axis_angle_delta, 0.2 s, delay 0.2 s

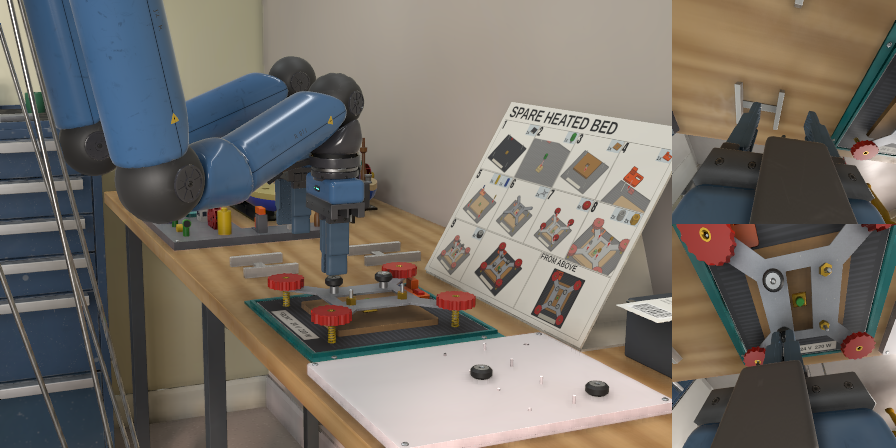R 417 -22 64, -1 0 -100, 0 -100 0, 7. L 447 226 75, 0 1 -100, -1 -100 -1, 64. Base. Camera -97 -1289 405, 37 91 -20, 93 -38 0

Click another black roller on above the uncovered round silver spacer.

right position: 0.0 0.0 -0.2; gripper: 0.0
left position: 0.0 0.0 0.0
base: 0.0 0.0 0.0
